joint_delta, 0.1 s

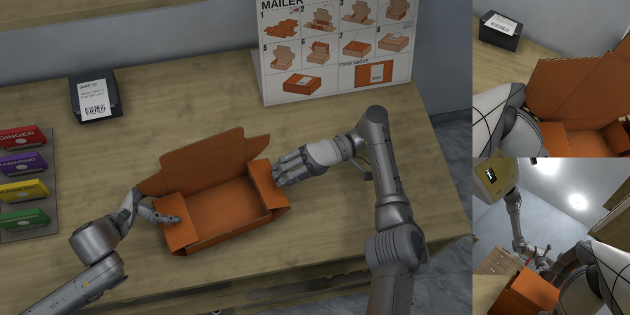R joints 42 37 -14 41 130 -109 -96, 606 -277 86, -15 79 -59, -11 58 81, 44, tips 14 20 134, 25 81 135, 6 81 135, -11 82 131. L joints 34 40 -60 109 27 -38 111, 611 2 76, -6 -85 -52, -95 -11 29, 72, tips 11 -7 134, 25 -95 135, 6 -95 135, -11 -96 131. Torso joints 755. Base. Camera 162 -68 1298, 40 -8 -91, -20 -98 0

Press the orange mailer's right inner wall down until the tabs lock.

R473493494564496542516499t500500500i500500500m500500500r500500500 L494495500496486502498485t501495500i500500500m500500500r500502500 B500500500
